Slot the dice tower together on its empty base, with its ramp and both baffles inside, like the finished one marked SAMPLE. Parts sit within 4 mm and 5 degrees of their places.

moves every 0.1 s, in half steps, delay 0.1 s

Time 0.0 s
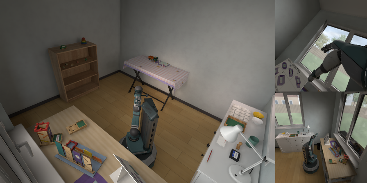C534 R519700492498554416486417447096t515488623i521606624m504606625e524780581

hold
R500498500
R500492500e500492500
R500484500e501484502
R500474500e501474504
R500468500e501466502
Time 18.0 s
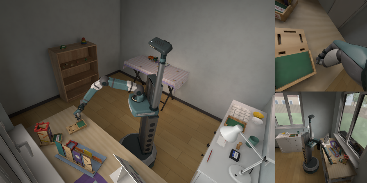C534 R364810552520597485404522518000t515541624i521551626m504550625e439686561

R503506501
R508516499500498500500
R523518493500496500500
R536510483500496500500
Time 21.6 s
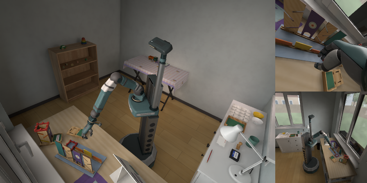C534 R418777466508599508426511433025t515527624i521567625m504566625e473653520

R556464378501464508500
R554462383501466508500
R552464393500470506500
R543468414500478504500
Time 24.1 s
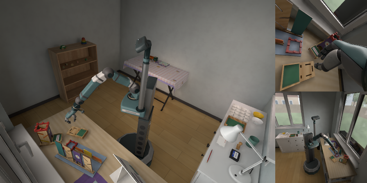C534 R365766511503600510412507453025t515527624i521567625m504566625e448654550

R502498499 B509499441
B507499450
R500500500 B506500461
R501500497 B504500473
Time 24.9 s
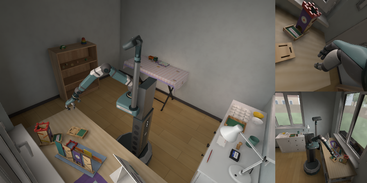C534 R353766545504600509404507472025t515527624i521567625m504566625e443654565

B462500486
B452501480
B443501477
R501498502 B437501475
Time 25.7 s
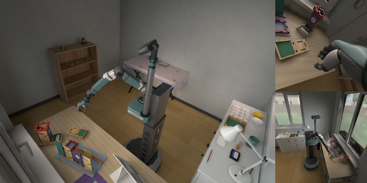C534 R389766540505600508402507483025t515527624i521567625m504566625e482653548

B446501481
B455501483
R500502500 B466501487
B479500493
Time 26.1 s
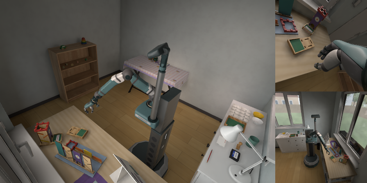C534 R405766536506600508401507489025t515527624i521567625m504566625e497653539

hold
hold
hold
hold
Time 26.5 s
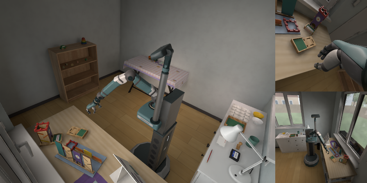C534 R407767535506600508401507489025t515527624i521567625m504566625e499653538

R501498497
hold
hold
hold
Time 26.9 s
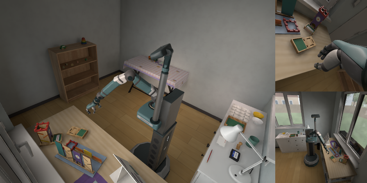C534 R407766535506600508401507489025t515527624i521567625m504566625e499654538

R500500496
R501498480501494502500
R502496456503488501500
R504492423503480503500
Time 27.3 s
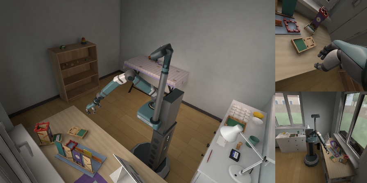C534 R407766532505600508401506487025t515527624i521567625m504566625e499653536

R505490395504474505500
R509488378505470507500
R510486369505468507500
R513486367505468507500
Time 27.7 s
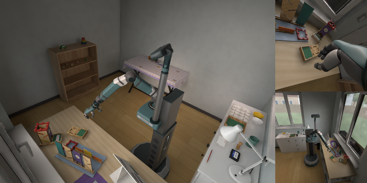C534 R408764511500599512405503469025t515527624i521567625m504566625e501652527

R514486365505468507500
R517486366505466507500
R522486366505466507500
R524486367505468507500
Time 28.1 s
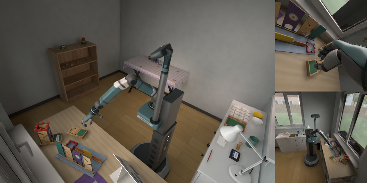C534 R411761484492598515415501447025t515527624i521567625m504566625e503653516

R524486367505468507500
R527486368505468507500
R529488368505468507500
R531490369505470507500
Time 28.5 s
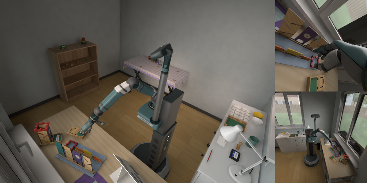C534 R416758458483597516430500429025t515527624i521567625m504566625e506656505

R531492369503470507500
R534494370503472507500
R537496373503472507500
R536504382502474506500
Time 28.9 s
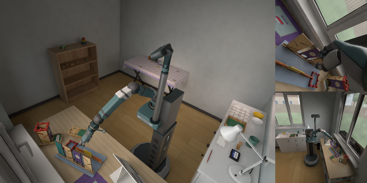C534 R422757431475596515446499416025t515527624i521567625m504566625e508661494

R532512399502478506500
R521526435501486504500
R510534472
R502524495
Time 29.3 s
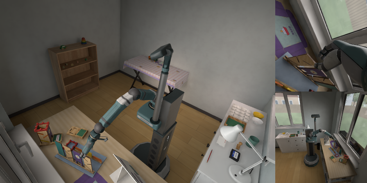C534 R427760414471595513458500409025t515527624i521567625m504566625e509669487

R502510499
hold
hold
R503516501
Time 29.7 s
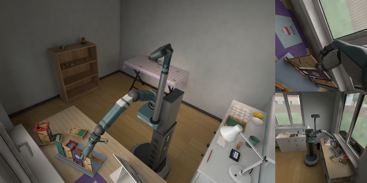C534 R427763414470595513458499409025t515527624i521567625m504566625e509669487

R503532503
R503538501501498502500
R502534499
R502520499
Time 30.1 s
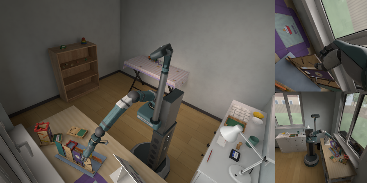C534 R428769414470594513459499409025t515527624i521567625m504566625e508673486

hold
hold
Rt500505500i500495500m500496500
hold
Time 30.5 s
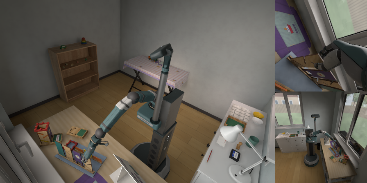C534 R428770414470594513459499409023t515528624i521566626m504566625e508673486

Rt500505500i500495500m500496500
Rt500504500i500494500m500496500
Rt500504500i500494500m500496500
Rt500504500i500494500m500496500
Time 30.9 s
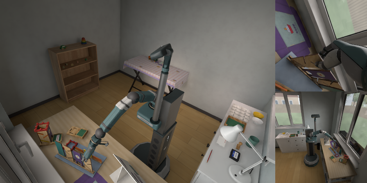C534 R428770414470594513459499409011t516533624i521558626m504560625e508673486

Rt500504500i500494500m500495500
Rt500504500i500494500m500495500
Ri500496499m500495500
Rt499500500i499499499m500495500
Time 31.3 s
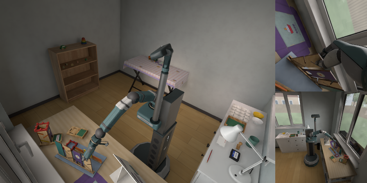C534 R428770414470594513459499409003t515536625i522554626m504555625e508673486

Rt500505498i499495498m500500499
Rt501511496i499491497m500499498
Rt502517494i499488496m500498498
Rt502517494i499487495m500496498
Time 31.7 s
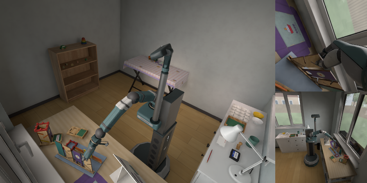C534 R428770414470594513459499409002t515537624i521553626m504554625e508673486

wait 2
R500498500
R500486500
R501472502
R501462502
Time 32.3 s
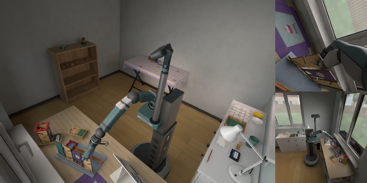C534 R428768414470594513459499409001t516537624i522552626m504554624e508672486

R501458502
R500472500
hold
hold
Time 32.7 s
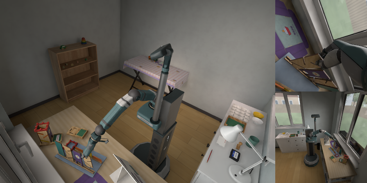C534 R428762414470594513459499409001t515537624i522552626m504554625e509669487

hold
R516490513
R534478530498502501500
R556462549
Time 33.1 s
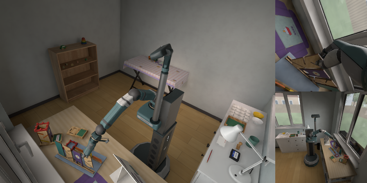C534 R431761416469594512459499409001t515537624i522552626m504554625e511664489

R573454563
R581454573
R579462572
R563474559
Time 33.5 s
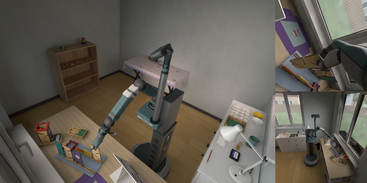C534 R446752430469594512459498409001t515537624i522552626m504554625e521646498

R544486540503500497500
R522494521
hold
hold
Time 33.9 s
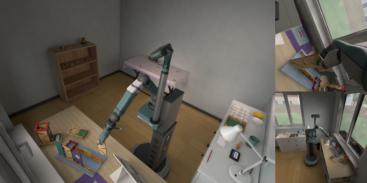C534 R452750436470595513459499409001t515537624i522552626m504554625e525641502

hold
B502500500
B507500500
B515500501
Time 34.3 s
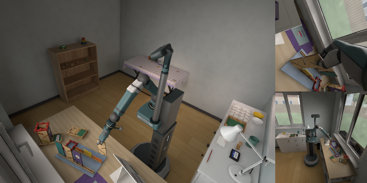C534 R451750436470595513458499409001t515537624i522552626m504554625e524641503

B524500502
B532500503
B539500503
B546500503
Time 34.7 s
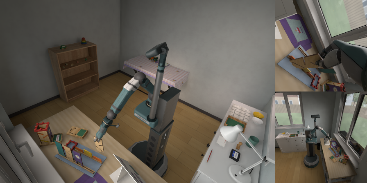C534 R442750445470595513458499409001t515537624i522552626m504554625e515641511

B552500503
B558500503
B563501503
B567501503
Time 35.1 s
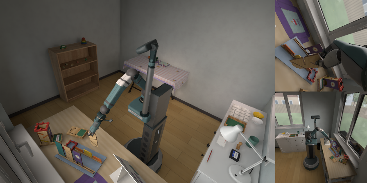C534 R425750459470595513459499409001t515537624i522552626m504554625e498641526

B570500502
B573500500
B575500501
B575500502
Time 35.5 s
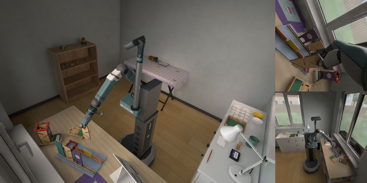C534 R403750478470595512460499408001t515537624i522552626m504554625e476641545

B575500502
B573501503
B571501503
B567500501
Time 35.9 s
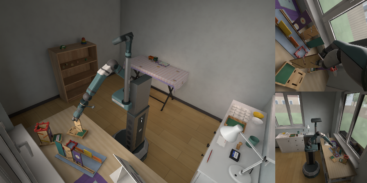C534 R381750497470595512461499408001t515537624i522552626m504554625e453641564

B564500499
B559500501
B553500502
B546500502
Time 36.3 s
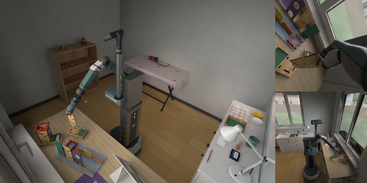C534 R364750511470595512461499408001t515537624i522552626m504554625e438641577

B540500501
B532500501
B525500501
B516500501
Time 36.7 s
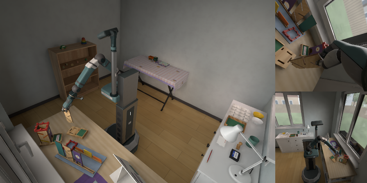C534 R351750522470595512461499408001t515537624i522552626m504554625e423641589

B508500500
hold
hold
hold
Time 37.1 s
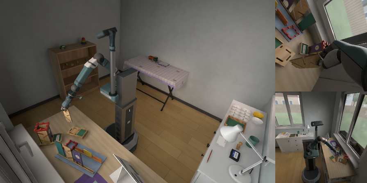C534 R350750522470595512461499408001t515537624i522552626m504554625e422641591

hold
R514510498498498501500 B500500500
R534520493496496501500
R554534489494494502500
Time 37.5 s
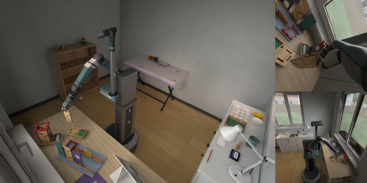C534 R353752522469595511462498407001t515537624i522552626m504554625e422641590

R565544489493492503500
R559548491493492503500
R545544493
R524538495
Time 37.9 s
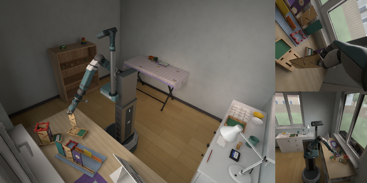C534 R364761520467594505467493406001t515537624i522552626m504554625e424643586

R510532498498498501500
R502520499
R503508501500500500500
hold
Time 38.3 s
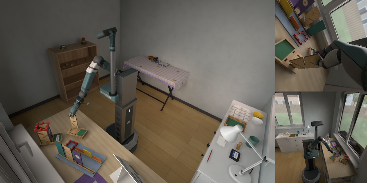C534 R366766520467594504467493406001t515537624i522552626m504554625e422645584

R500498500
hold
hold
hold
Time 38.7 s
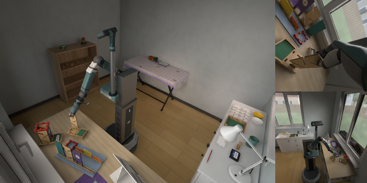C534 R366766520467594504467493406001t515537624i522552626m504554625e422645584

hold
hold
R505502502
R508506503
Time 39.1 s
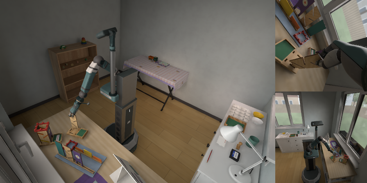C534 R366766520467594504467493406001t515537624i522552626m504554625e422645584

R508508503
R504508500
hold
R500500500
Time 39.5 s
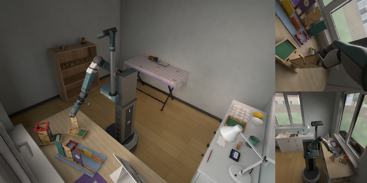C534 R367768520467594504467493406001t515537624i522552626m504554625e422645584

hold
hold
R500506500
R500512500
Rt502518494
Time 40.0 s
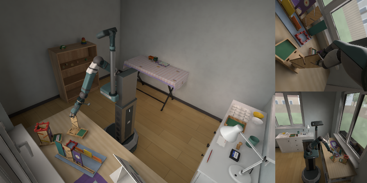C534 R367769520467594504467493406001t515537624i522552626m504554625e422646583

hold
hold
R499506498
R499512496
R499516496
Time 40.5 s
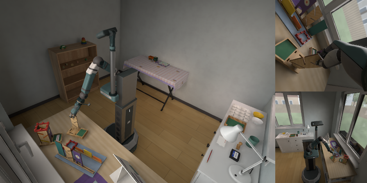C534 R367769520467594504467493406001t515537624i522552626m504554625e421647583

R499516498
R502516499
R503516501
R501514502
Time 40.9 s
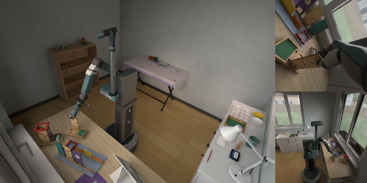C534 R366772519467594504467492406001t515537624i522552626m504554625e420649581

R501512502
R500506500
R500502500t503513496i498491497
Rt501504499i499497499m500499500
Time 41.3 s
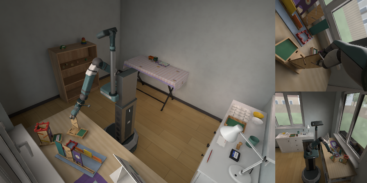C534 R367772519467594504467493406001t514537624i522552626m504554625e420649581

R500502500t500499500i500501500m500501500
Rt500497500i501504500m500503500
Rt500495500i501506500m500505500
Rt501489500i500513499m500512500
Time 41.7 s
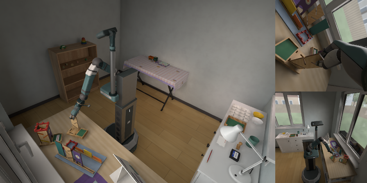C534 R366773519467594504467493406008t514534625i522556626m503557625e420649581

Rt501492500m500509500
Rt501496499
Rt501500500
Rm501500500
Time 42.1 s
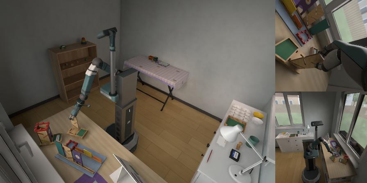C534 R366773519467594504467493406024t515527624i522567625m503566625e420649581

Ri500499500
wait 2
R500476500
R495452498
R471436486502502499500
